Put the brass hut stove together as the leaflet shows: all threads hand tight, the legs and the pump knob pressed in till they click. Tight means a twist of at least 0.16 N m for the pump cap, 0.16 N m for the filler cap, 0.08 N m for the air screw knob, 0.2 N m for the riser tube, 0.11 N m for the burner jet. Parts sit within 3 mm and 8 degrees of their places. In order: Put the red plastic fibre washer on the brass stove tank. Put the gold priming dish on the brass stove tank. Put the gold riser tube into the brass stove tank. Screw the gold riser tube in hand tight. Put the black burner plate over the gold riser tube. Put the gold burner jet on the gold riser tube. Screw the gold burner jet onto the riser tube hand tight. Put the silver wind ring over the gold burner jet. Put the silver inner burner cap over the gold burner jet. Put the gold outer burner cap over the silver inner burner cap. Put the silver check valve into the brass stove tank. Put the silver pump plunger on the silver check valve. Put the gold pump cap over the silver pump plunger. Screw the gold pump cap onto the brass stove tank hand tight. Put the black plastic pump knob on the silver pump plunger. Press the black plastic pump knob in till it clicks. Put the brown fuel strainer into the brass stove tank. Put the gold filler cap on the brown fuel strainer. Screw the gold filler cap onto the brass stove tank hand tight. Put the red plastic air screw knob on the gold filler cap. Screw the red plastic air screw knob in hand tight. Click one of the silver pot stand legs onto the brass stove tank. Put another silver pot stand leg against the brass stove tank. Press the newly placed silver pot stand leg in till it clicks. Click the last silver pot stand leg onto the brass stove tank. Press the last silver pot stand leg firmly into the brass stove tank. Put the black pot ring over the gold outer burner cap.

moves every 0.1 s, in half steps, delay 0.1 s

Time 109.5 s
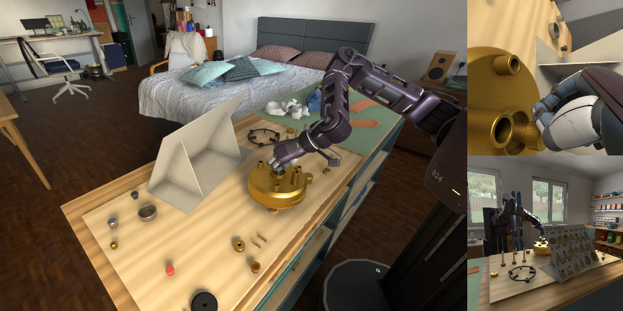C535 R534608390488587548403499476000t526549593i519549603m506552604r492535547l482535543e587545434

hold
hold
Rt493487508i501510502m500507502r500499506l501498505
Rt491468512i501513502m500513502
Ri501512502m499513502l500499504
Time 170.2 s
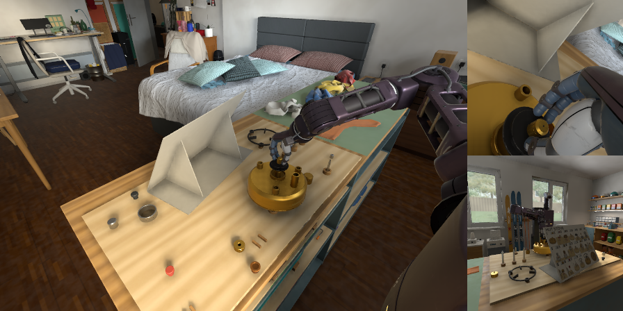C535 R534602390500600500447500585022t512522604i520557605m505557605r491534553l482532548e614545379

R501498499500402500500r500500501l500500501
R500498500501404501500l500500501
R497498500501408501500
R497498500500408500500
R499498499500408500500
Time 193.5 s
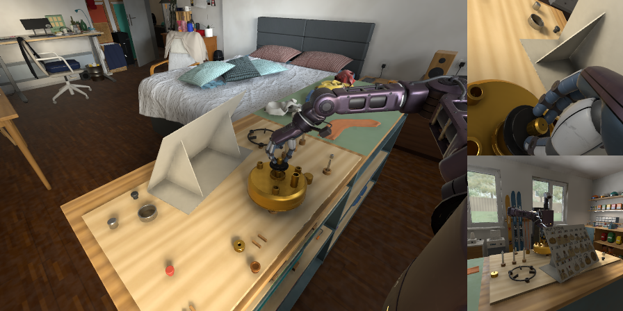C535 R535602390501600500400501496021t513522604i520556605m505557605r492534555l482533550e622550377

R499500499500396500500
R497500497500390500500e427500520
R496498496499400501500
R499498496500422500500
R501500496500458500500
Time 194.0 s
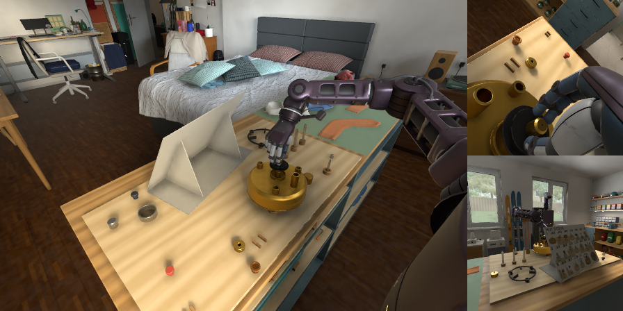C535 R534602390500600500441500419021t513522604i520556605m505557605r492534555l482533550e606552382

hold
R500498497501498499500
hold
hold
hold
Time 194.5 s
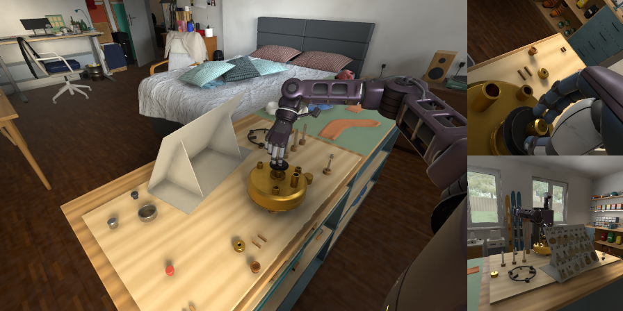C535 R535602390500600500451500413021t513522604i520556605m505557605r492534555l482533550e602552383

hold
R503500497
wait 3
Rt500505500i500496500m500495500
hold
Ri500496500m500495500
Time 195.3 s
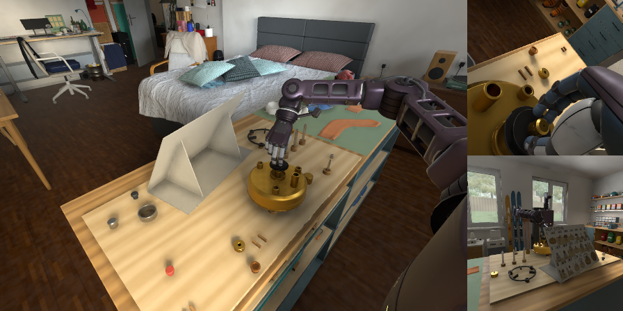C535 R535602390500600500451500413020t513523604i520555605m505556605r492534555l482533550e602552383

Rt500504500i500496500m500495500
Rt500499500i500496500m500495500
Rt500501500m500499500
Rt500506498i499499499m500498498
Rt501512497i499498499m500496498r500500498l500500498
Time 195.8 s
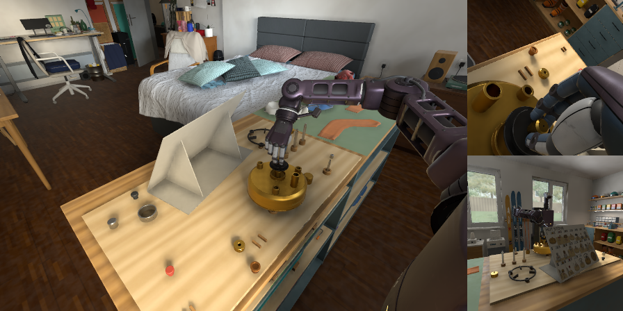C535 R535602390500600500451500413011t513526605i520550605m505550606r492534555l482533550e602552383

Rt501514495i499497498m500494497l501500498
Rt501510497i499497499m500495498r500500497
R500498497500506500500i499496499m500494497l501500498
R500498497500528500500r500500498
R500498497500556500500r500500498l500500498e548494491
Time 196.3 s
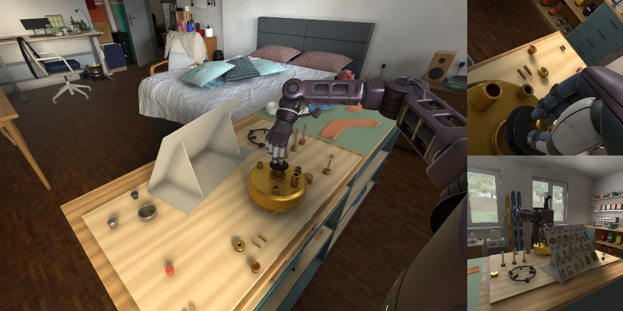C535 R535602390500600500448500415009t513528604i520550605m506550605r492534552l483533547e602552382

R500498497501586501500
R500500497501602501500t501511497r500500498l500500498
R500498497500604500500t501512496i499494498m499493497r500500498
R499498499500600500500t501514495m499492497r500500498l500501498e549490481
R499500499500594503500r499501498
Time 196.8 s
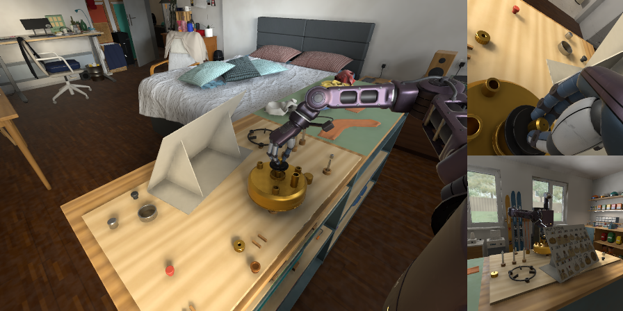C535 R535602390501600500402501480008t513529604i520550605m506550605r492534549l482533545e618551379

R500498497500590503500i499493498
R499498499500590500500l500501499
R499500499500596500500
R499498499500600500500
R499498499501594501500i498494498r500501499
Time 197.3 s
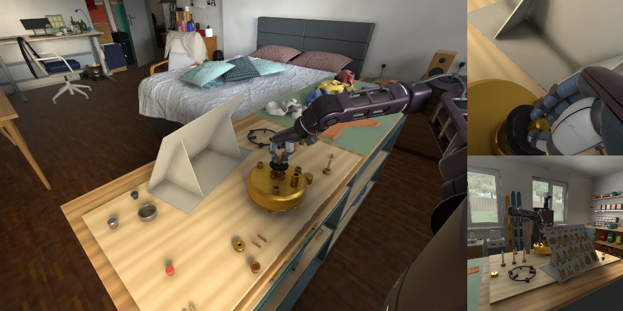C535 R535602390500600500421500561008t513529604i521550605m505550605r491534548l482534543e621549377

R497498500501584501500
R500498500501554501500
R500498500
hold
hold
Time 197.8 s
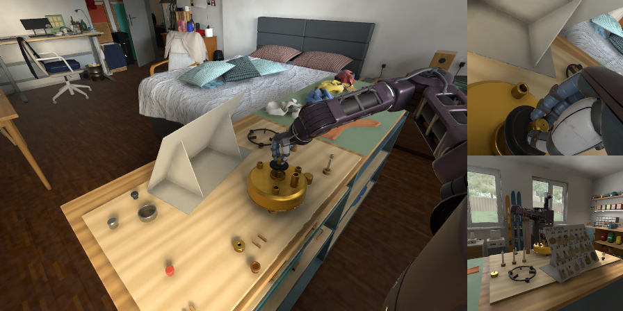C535 R535602390500600501459499591008t513529604i520549605m505549605r491535547l482535543e611546380

R500498500499500499500t500508498i499497499m500496499
Rt500501500i500499500m500499500
Rt500498500i500502500m500502500
Rt500497500i500504500m500504500
Rt499495500i500506500m500508500r500500501l500500501
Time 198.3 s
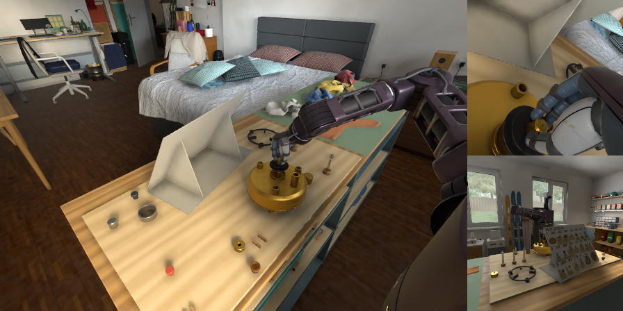C535 R535602390500600500460500591012t513526605i520551605m505550605r491535547l482535543e611546380

Rt499495500i500505500m500506500r500499503l500499503
Rt500497500r500499506
Rl501499504
R499500496500490500500
R500500497500468500500r500499502l500499503e530502493
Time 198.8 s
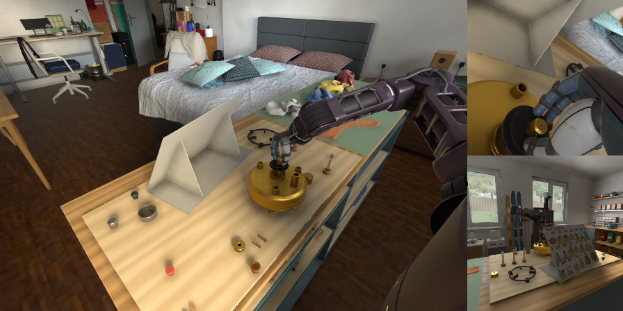C535 R535602390500600500459500591022t513522605i520557605m505557605r492534552l482533547e611546380

R500500497500440500500r500500502
R500498497500412500500
R500498497500398500500r500500502l501500501
R500498500499400501500r500500501
R497498500499404501500
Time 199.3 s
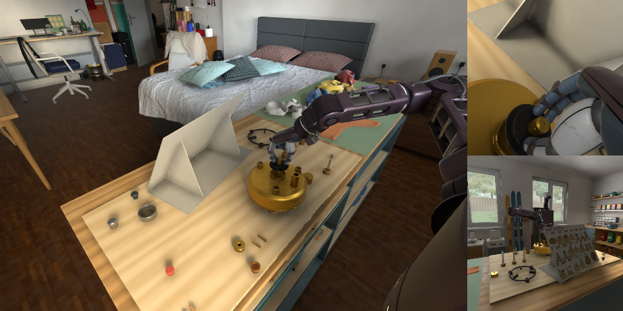C535 R535602390501600500410501544023t513521605i520557605m505557605r492534555l482532550e621549377

R497498500500408503500
R499500499501406501500
R499500499500404500500
R499498499500394500500
R497498497500392500500e427500520
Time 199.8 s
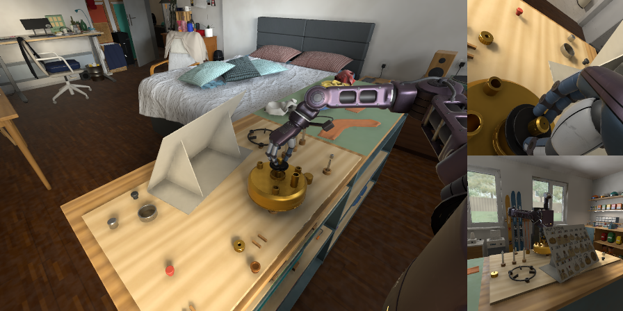C535 R535602390501600500409501459023t513521605i520557605m505557605r492534555l482532550e618552379

R497500497500404500500
R499500496500426500500e436492510
R500498497500460500500
R500498497500486500500
hold
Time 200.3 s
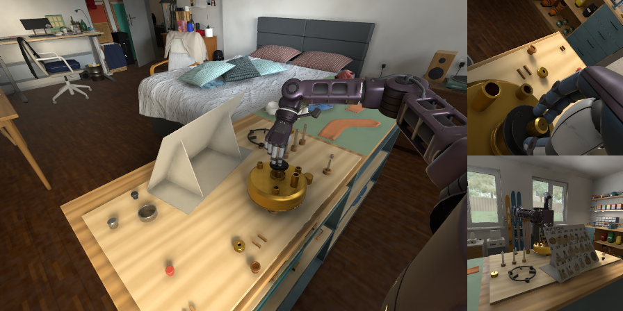C535 R535602390500600500451500413023t513521605i520557605m505557605r492534555l482532550e602551382

hold
R500498497t500505500i500495500m500495500
hold
Rt500505500i500495500m500494500
Rt500505500i500495500m500494500
Rt500505500i500495500
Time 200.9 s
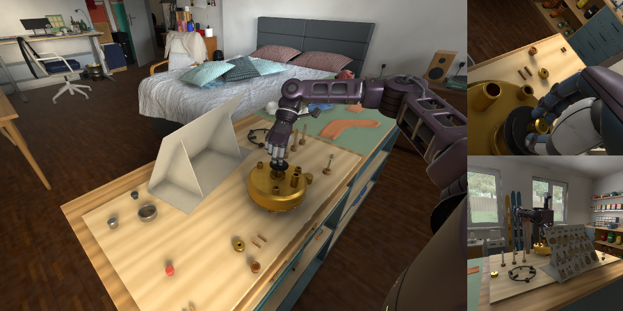C535 R535602390500600500452500412013t513526605i520552605m505552606r492534555l482532550e601551382

Rt500503499i500499499m500499499
Rt500508497i499497498m500496497r500500499l500501499
Rt501514494i498495497m499494496r500500497l500500498
R500500497500510500500t501515495i499494498m499493497
R500498497500530500500i499493498l501500498
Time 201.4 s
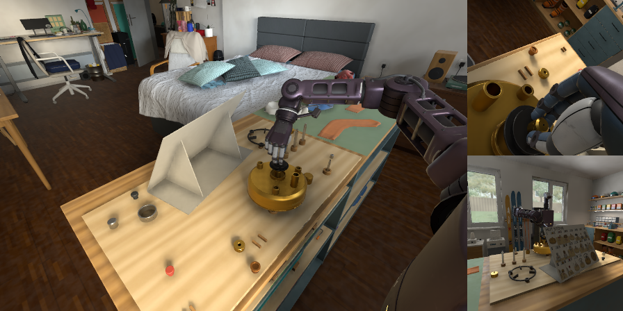C535 R535602390500600500451500413009t513528604i520550605m505550605r492534554l482533548e602551382

R500498497501556499500r500500498l501500498
R500498497501586499500r500500498
R500498497501602501500r500500498l500500498e581492478
R500498497501604501500
R500498497499600501500t502513496m500493497r500500498l500500498
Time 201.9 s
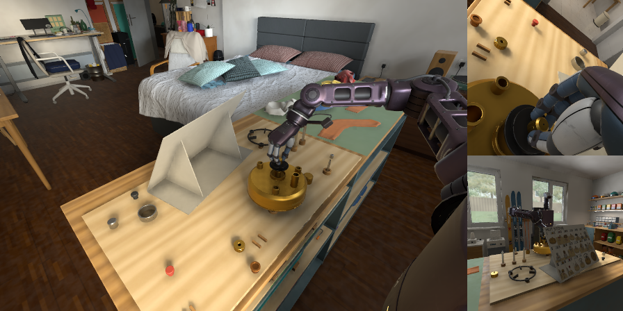C535 R535602390501600501407501463008t512529604i520550605m505550605r492534551l483533546e615551380

R500498497499590501500
R497498497500578503500
R497498497500548503500t505512496r500501498l500501499
R499498499500518500500
hold
